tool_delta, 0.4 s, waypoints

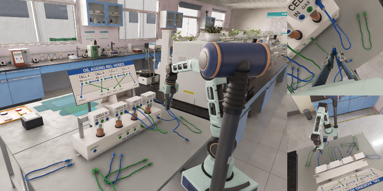R 172 508 1158, -4 99 15, 91 -2 41, 12. Base. Camera 727, 1 34 94, 100 -2 0

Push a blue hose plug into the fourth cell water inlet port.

R578459506512516460488 B500500500
